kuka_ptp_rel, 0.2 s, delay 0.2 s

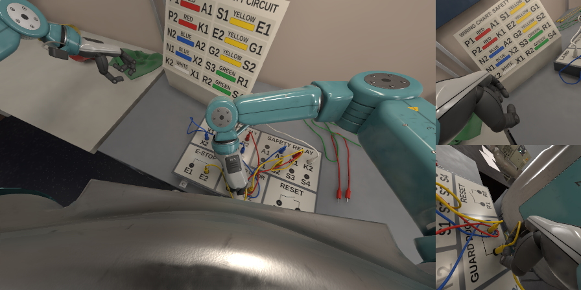R joints 83 6 -100 107 113 -90 -104, 223 -23 913, -5 2 -100, -92 -40 4, 0, tips 17 36 107, 19 53 109, 7 45 63. L joints 69 75 -60 94 101 -59 -14, 500 375 1008, -8 -15 -99, -86 50 0, 9, tips 18 -30 106, 18 -65 108, 6 -43 74. Torso joints 320. Base. Camera 125 8 1354, 44 6 -90, 14 -99 0

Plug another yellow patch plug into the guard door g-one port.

R: PTP_REL {A1 -0.66, A2 -0.27, A3 -0.62, A4 -0.80, A5 -0.79, A6 0.15, A7 -0.31}
R: GRIP(0.4)
R: SET_thumb({thumb_x 0.8, thumb_y 0.9, thumb_z -0.2})
L: PTP_REL {A1 0.01, A2 -0.06, A3 0.01, A4 -0.13, A5 0.03, A6 -0.04, A7 -0.07}
